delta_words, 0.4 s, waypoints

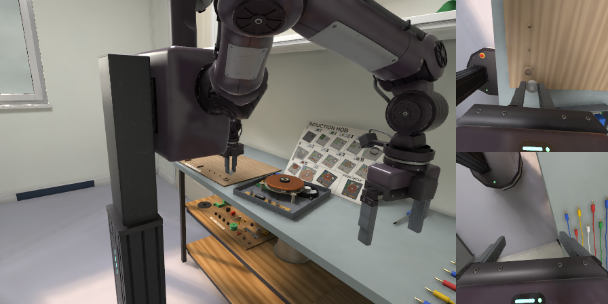R 295 252 411, 1 100 0, 94 0 34, 110. L 22 405 1136, 0 100 0, 83 0 56, 25. Base. Camera 466, 1 27 96, 100 -2 0

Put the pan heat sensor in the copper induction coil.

R right 2 down 1 near 1 tipaway 0 L right 131 up 35 near 72 tipaway 0 close 1 B500500500
